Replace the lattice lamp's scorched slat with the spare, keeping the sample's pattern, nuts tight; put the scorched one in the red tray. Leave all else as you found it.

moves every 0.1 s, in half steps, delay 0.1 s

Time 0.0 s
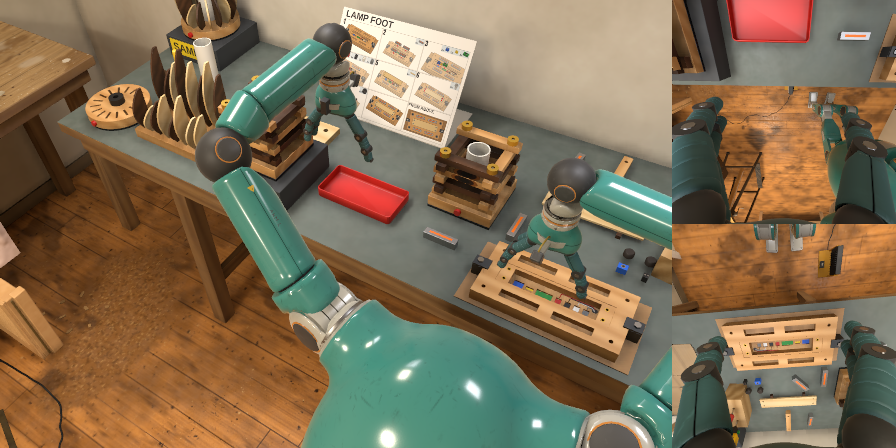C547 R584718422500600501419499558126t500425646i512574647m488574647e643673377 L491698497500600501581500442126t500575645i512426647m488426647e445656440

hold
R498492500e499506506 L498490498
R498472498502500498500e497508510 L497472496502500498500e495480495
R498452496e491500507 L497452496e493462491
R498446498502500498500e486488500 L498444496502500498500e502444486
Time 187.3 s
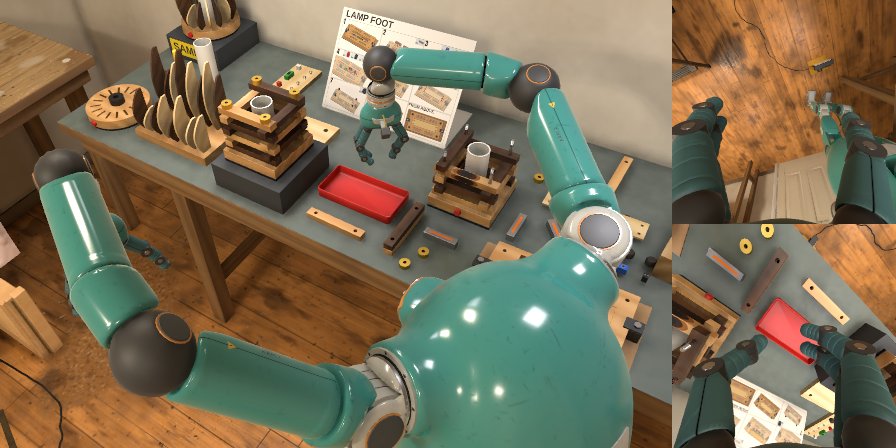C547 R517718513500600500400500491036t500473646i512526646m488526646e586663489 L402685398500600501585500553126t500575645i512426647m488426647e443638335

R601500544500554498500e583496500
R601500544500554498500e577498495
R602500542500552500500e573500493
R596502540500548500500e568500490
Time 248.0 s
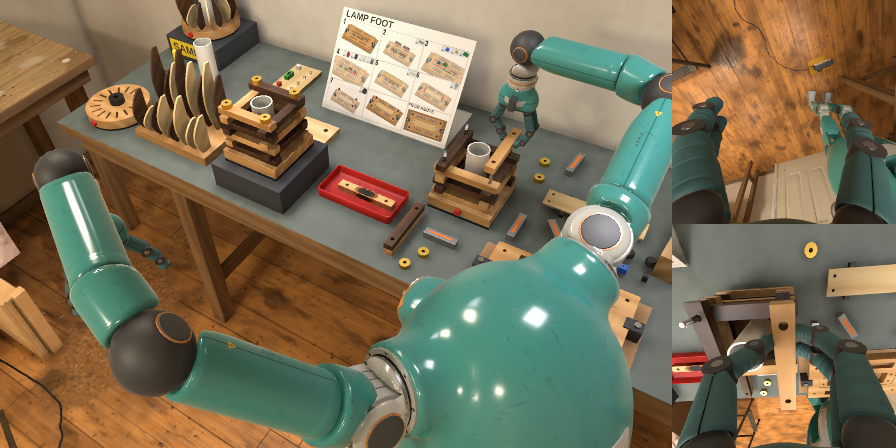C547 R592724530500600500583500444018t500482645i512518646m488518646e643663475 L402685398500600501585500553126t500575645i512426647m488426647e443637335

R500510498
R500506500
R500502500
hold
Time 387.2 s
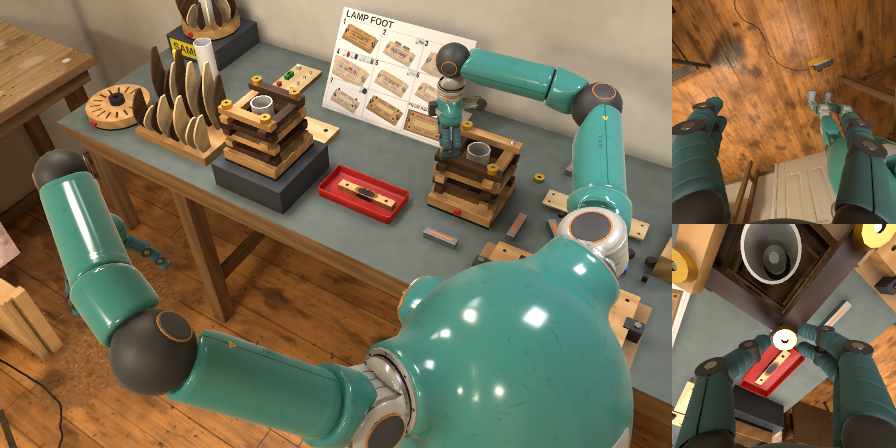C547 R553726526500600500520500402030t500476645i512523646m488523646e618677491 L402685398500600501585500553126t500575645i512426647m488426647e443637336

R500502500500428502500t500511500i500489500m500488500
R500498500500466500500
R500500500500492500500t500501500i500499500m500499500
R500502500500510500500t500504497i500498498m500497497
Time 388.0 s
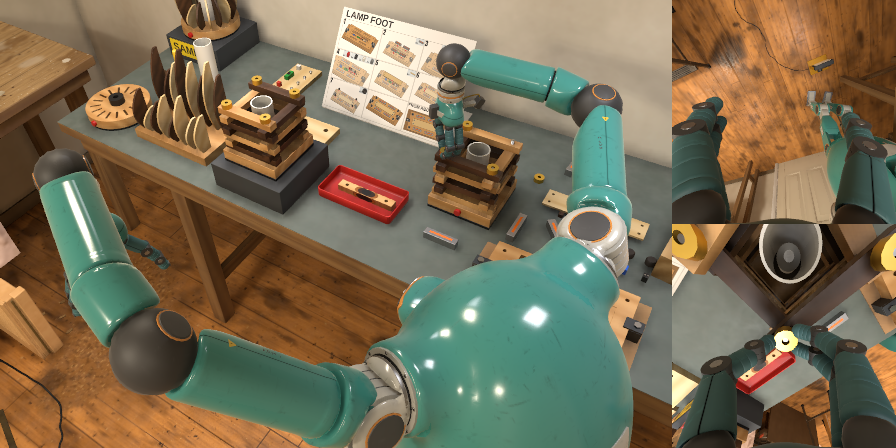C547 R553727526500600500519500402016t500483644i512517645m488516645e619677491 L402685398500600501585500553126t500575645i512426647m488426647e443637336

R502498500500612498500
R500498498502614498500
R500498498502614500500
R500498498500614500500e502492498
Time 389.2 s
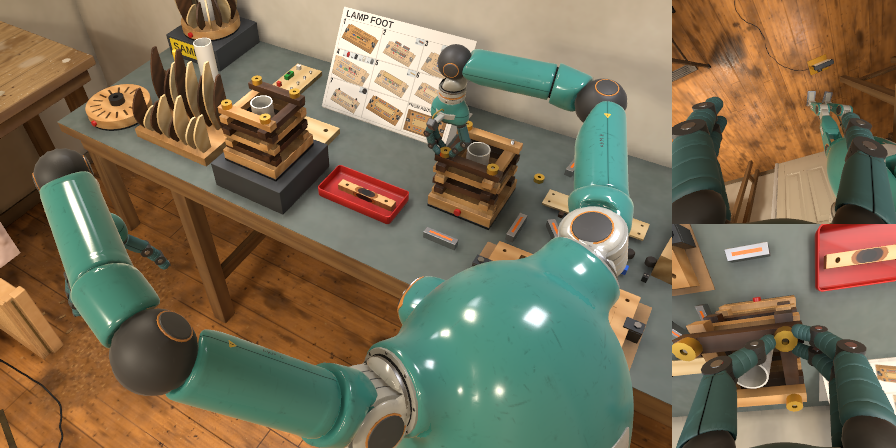C547 R554727525500600500429500570016t500483644i512516645m488515645e620674490 L402685398500600501585500553126t500575645i512426647m488426647e443637335

R498498500500614498500
R498498500502614500500
R498498500502614500500
R498500502500614500500e498490498
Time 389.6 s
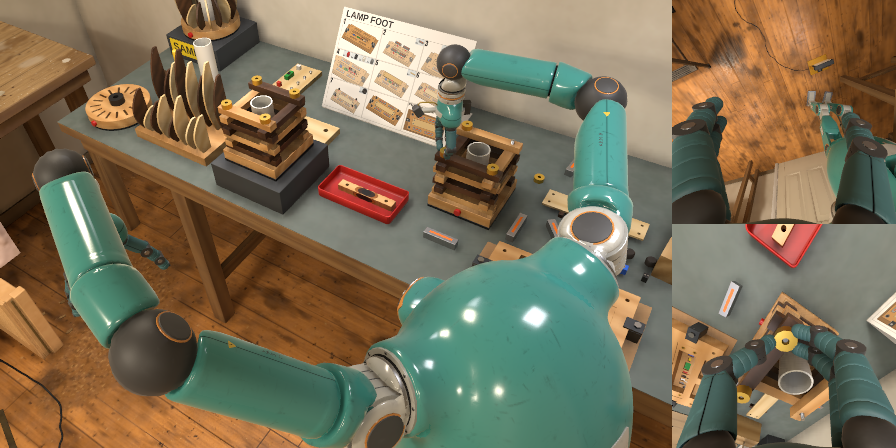C547 R554727525500600500505500600016t500483644i512516645m488516646e619673490 L402685398500600501585500553126t500575645i512426647m488426647e443637336

R498500502500614500500
R498498502502614500500
R500500502502614498500
R500500502500614498500
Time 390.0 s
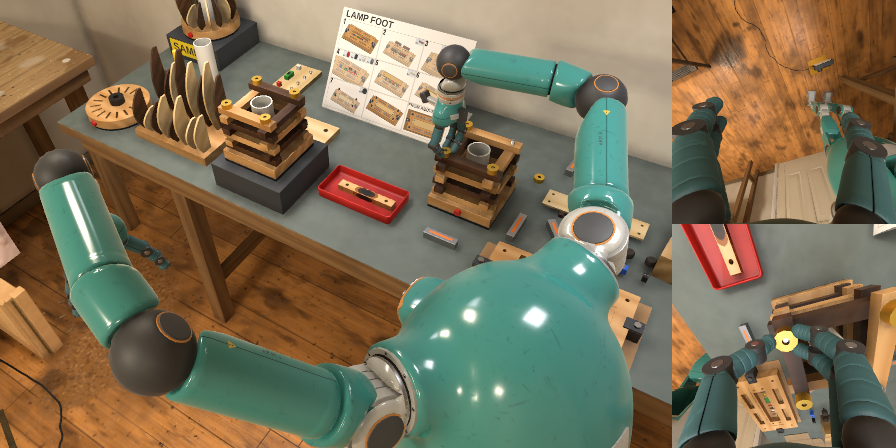C547 R553727525500600500578500562016t500483644i512516645m488516646e619671490 L402685398500600501585500553126t500575645i512426647m488426647e443637335

R500500502500614500500e498490498
R500500502502608500500t500512495i500491497m500491497
R502500502500570500500t500504498i500497499m500497499
R502500502500528500500t500499500i500501500m500501500
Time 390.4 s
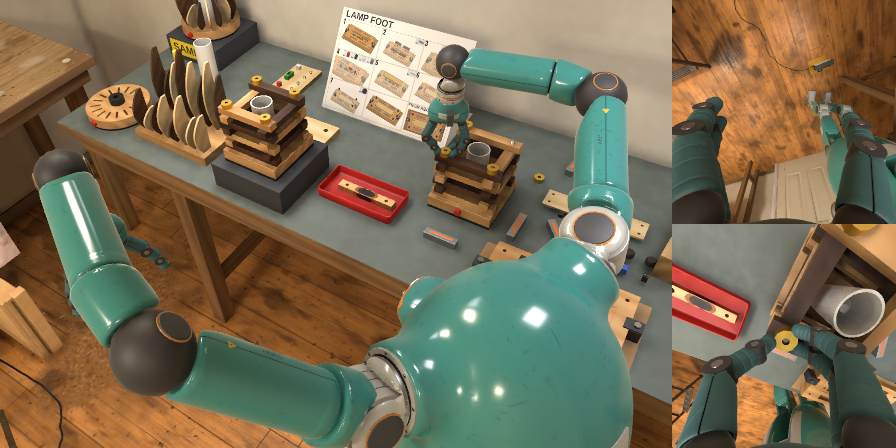C547 R553727525500600500599500488016t500483644i512516646m488516646e618670489 L402685398500600501585500553126t500575645i512426647m488426647e443637335

Rt500498500i500502500m500502500
Rt500497500i500503500m500503500
R500500500t500497500i500503500m500503500
Rm500503500
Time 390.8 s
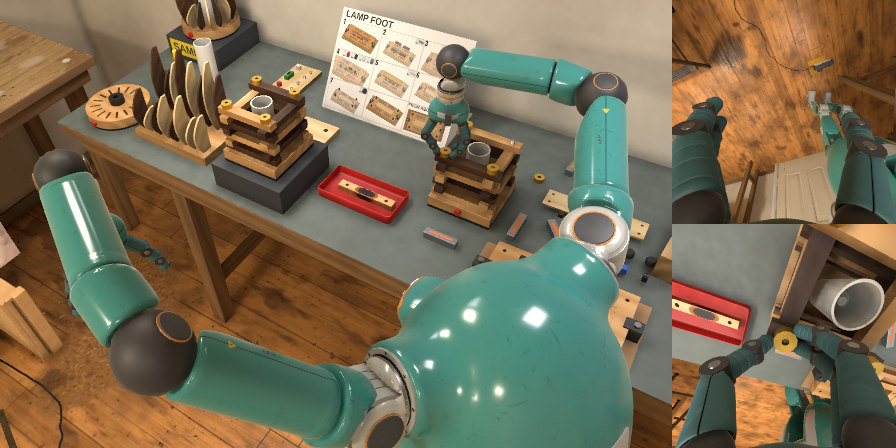C547 R553727526500600500598500482022t500480645i512519646m488519646e619670489 L402685398500600501585500553126t500575645i512426647m488426647e443637336

hold
R500498500500494500500t500499500i500502500m500502500
R500498500500482500500t500498500m500502500
R500498498500446500500t500498501i500502501
R500498498498408500500
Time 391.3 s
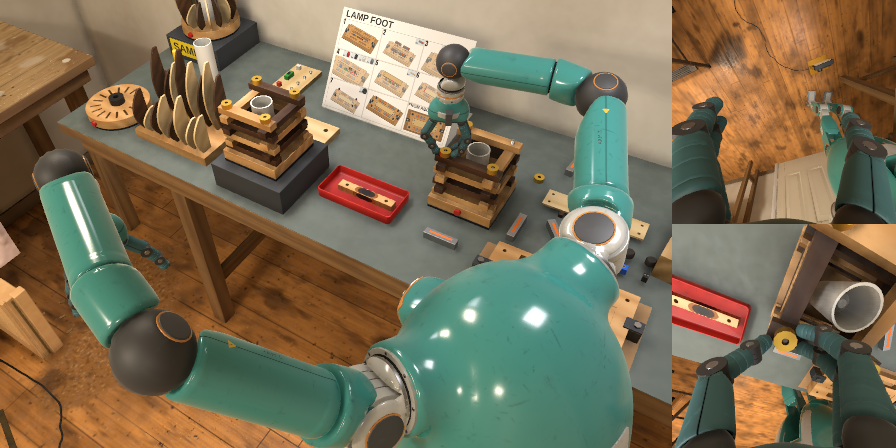C547 R553727526500600500599500488027t500478645i512521646m488522646e619670489 L402685398500600501585500553126t500575645i512426647m488426647e443637336

R500498498498392500500e500500500
R500498500500390500500
R500498500500388500500
R502500498498388500500
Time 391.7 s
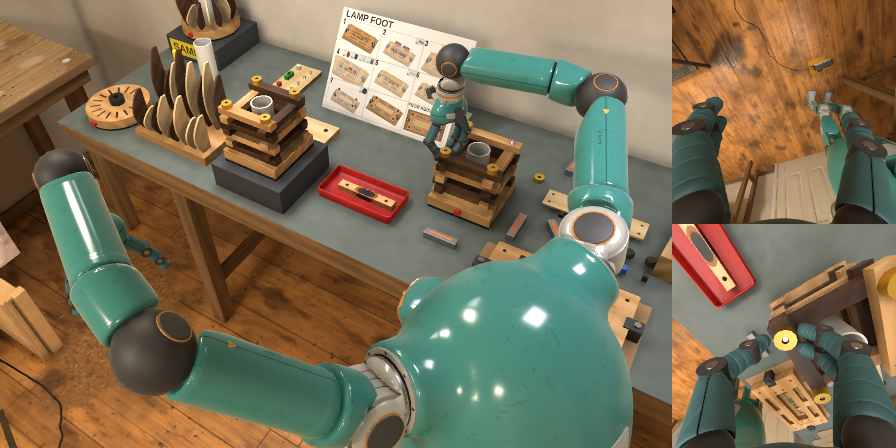C547 R553726525500600500581500559030t500476646i512523647m488523646e619671489 L402685398500600501585500553126t500575645i512426647m488426647e443637336

R502500498498388502500
R500500500500388502500e502502500
R500500500500388500500
R500500500500388500500
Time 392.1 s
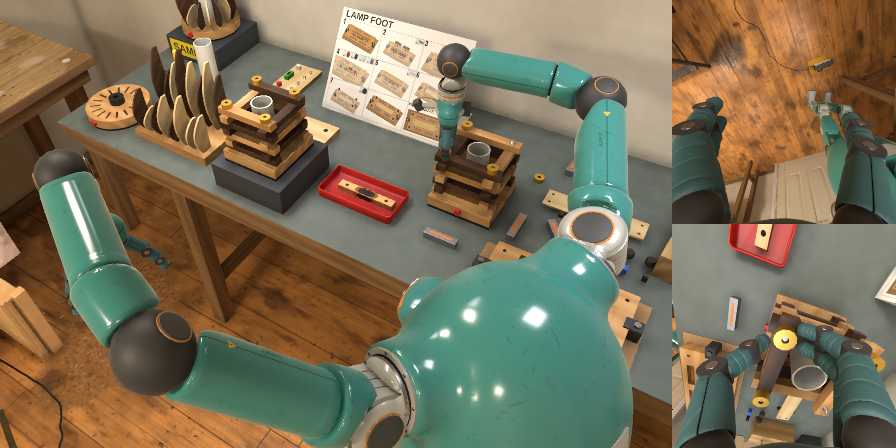C547 R554726525500600500511500599030t500476646i512523647m488523646e619672490 L402685398500600501585500553126t500575645i512426647m488426647e443637336

R502502500498388500500
R502500500498388500500e500502500
R502500500500386500500
R500498502500388500500
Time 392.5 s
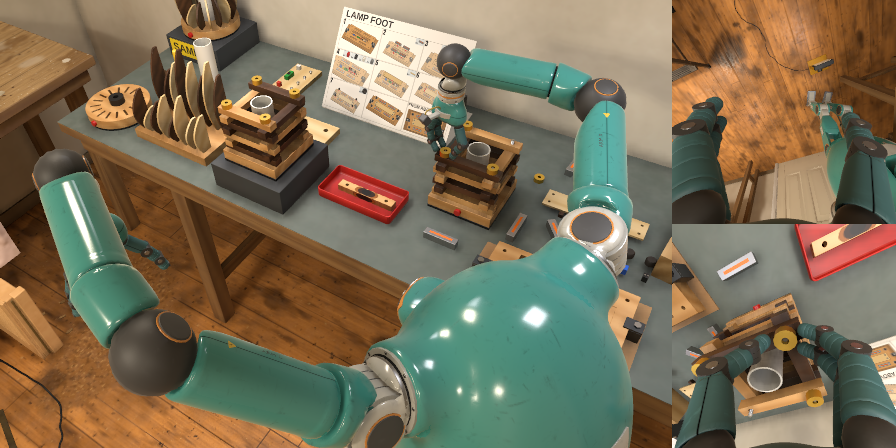C547 R554727525500600500434500575030t500476646i512523647m488523646e619674490 L402685398500600501585500553126t500575645i512426647m488426647e443637335

R502502502498388500500
R500500502498388500500e500502500
R500500502500388500500
R500498500500388502500
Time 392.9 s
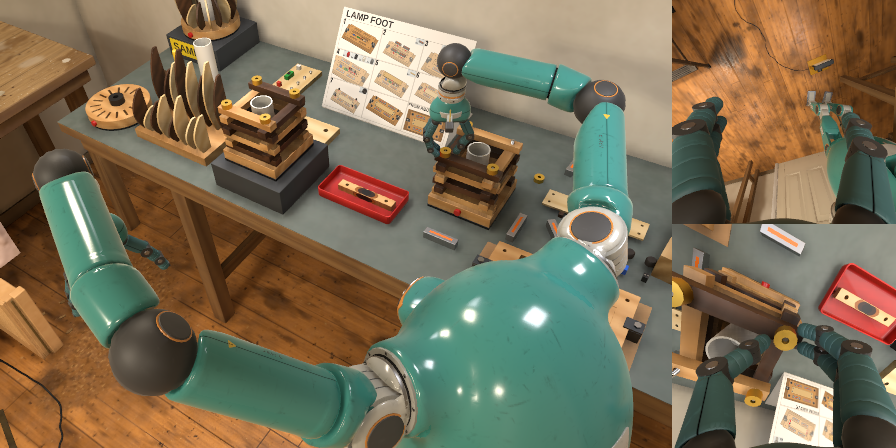C547 R554727525500600500400500500030t500476646i512523647m488523646e619675490 L402685398500600501585500553126t500575645i512426647m488426647e443637336

R500502500498388500500
R500500502500388500500e498502502
R498500502500388500500
R498500500500388500500
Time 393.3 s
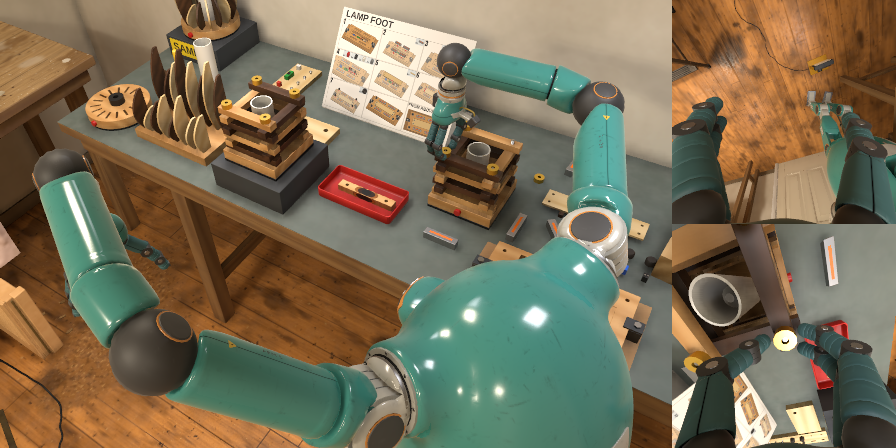C547 R554727526500600500433500426030t500476646i512523647m488523646e619676490 L402685398500600501585500553126t500575645i512426647m488426647e443637336

R498502500498388500500
R498502500498388500500e496502502
R498502500500388500500
R498502500500394502500t500504500i500495500m500497500
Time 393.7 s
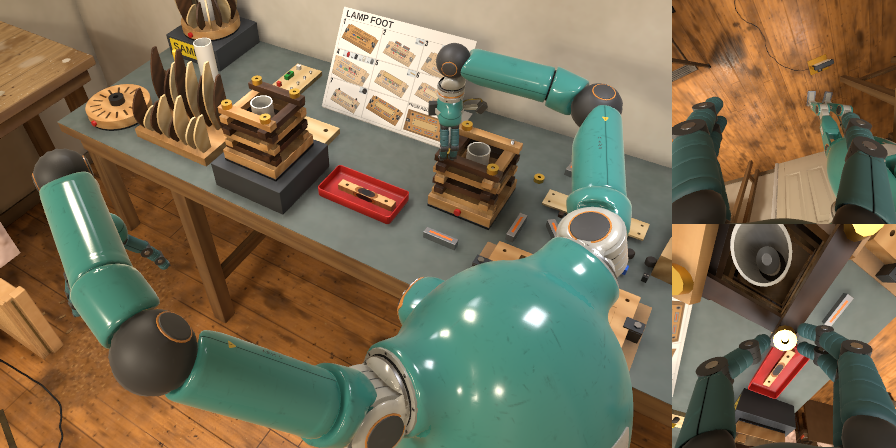C547 R554727526500600500510500400030t500476646i512523647m488523646e619677491 L402685398500600501585500553126t500575645i512426647m488426647e443637335

R500502500498428500500t500512500i500488500m500489500
R500500500500466500500
R500500500500492500500t500503499i500497499m500499500
R500500500500510500500t500508495i500493496m500496497
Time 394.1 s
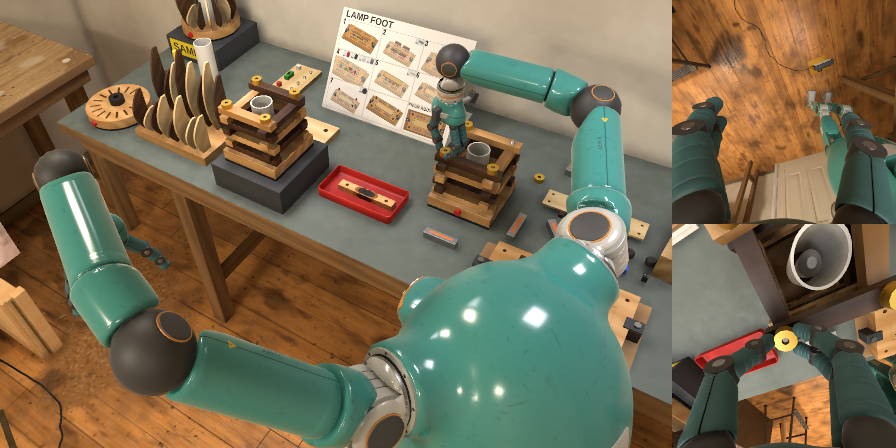C547 R553727526500600500560500420018t500482647i512517648m488517647e619678491 L402685398500600501585500553126t500575645i512426647m488426647e443637335

R500502500500550500500t500515492i500488494m500491495e500492498
R502500500502590500500t500513494i500490496m500492497
R502498500502610500500t500513495i500489497m500492498
R502498500500614500500
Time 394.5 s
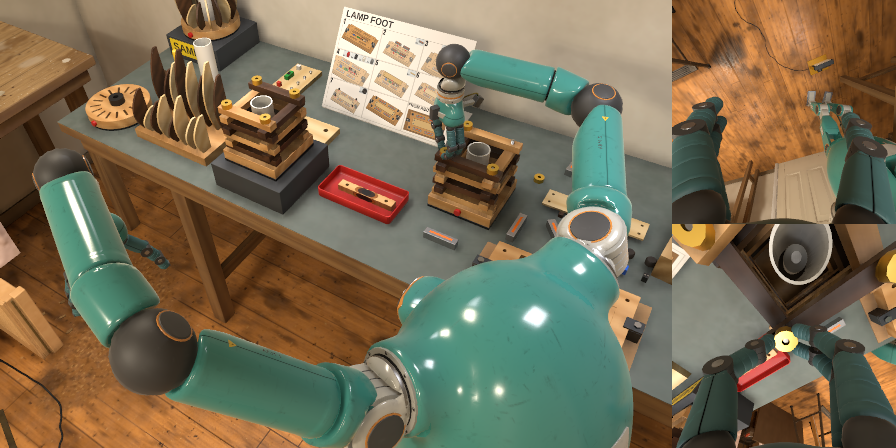C547 R553727526500600500529500404016t500483645i512516646m488516646e619677491 L402685398500600501585500553126t500575645i512426647m488426647e443637335

R500498500500616500500i500490496e500492500
R500500498500616500500
R500498498500616500500
R500498498500614498500
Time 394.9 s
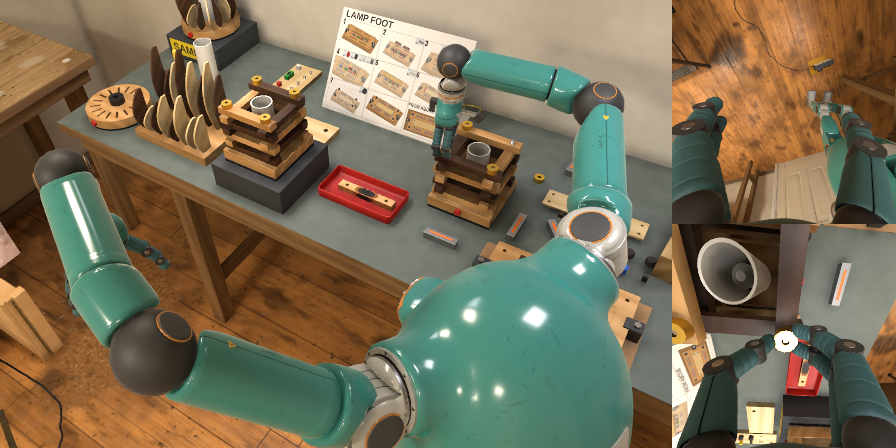C547 R554727526500600500446500416016t500483645i512516646m488516646e619676491 L402685398500600501585500553126t500575645i512426647m488426647e443638336

R500500498502614498500e500490498
R500498498502616500500
R500498498500616500500
R498500498500614500500
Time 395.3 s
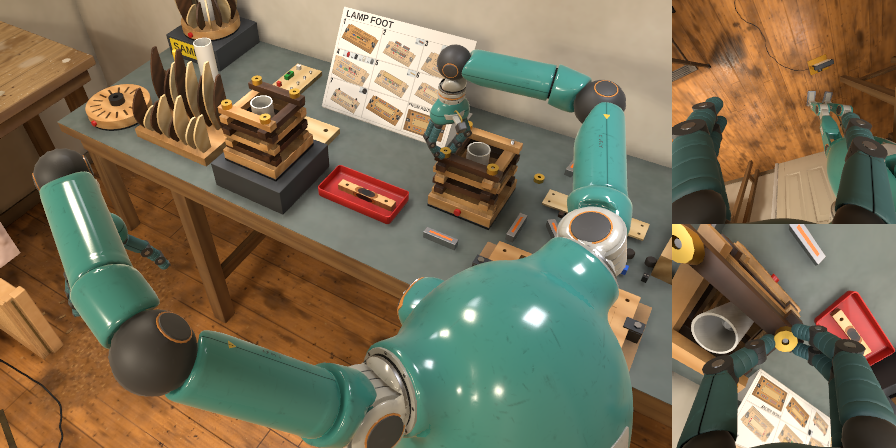C547 R554727526500600501401500485016t500483645i512516646m488516646e620675490 L402685398500600501585500553126t500575645i512426647m488426647e443638335

R498498498500614500500e498490498
R498498500500616500500
R498500500500616498500
R498500500502614498500i500490497
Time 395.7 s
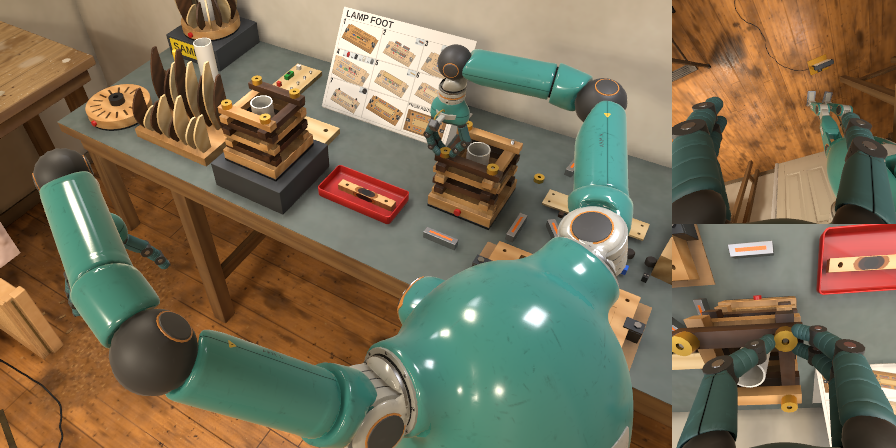C547 R554727525500600500424500565016t500483645i512516646m488516646e619674490 L402685398500600501585500553126t500575645i512426647m488426647e443637335

R498498500502614500500e500490498
R498498500502616500500
R498500500500616500500
R498500502500606500500
